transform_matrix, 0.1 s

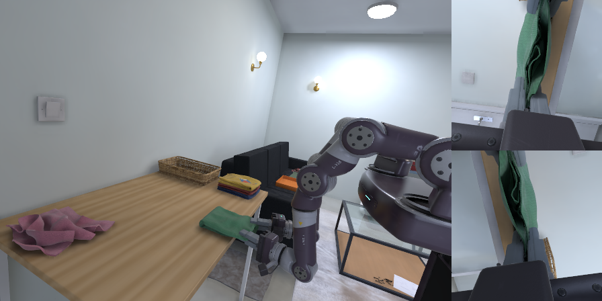R 480 -46 22, 96 27 -3, 3 0 100, 9. L 484 61 21, 96 -26 -3, -3 1 -100, 9. Base. Camera 316 764 463, 37 -91 -19, -91 -40 14
right matrix: -0.267 0.034 0.963 0.480 0.964 0.001 0.267 -0.046 0.009 0.999 -0.033 0.022; gripper: 0.009
left matrix: -0.263 -0.034 0.964 0.484 -0.965 0.007 -0.263 0.061 0.003 -0.999 -0.035 0.021; gripper: 0.009
base: 0.000 0.000 0.000

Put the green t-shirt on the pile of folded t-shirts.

right matrix: -0.271 0.050 0.961 0.482 0.962 -0.001 0.272 -0.046 0.015 0.999 -0.048 0.025; gripper: 0.006
left matrix: -0.267 -0.053 0.962 0.485 -0.964 0.003 -0.267 0.061 0.011 -0.999 -0.051 0.025; gripper: 0.006
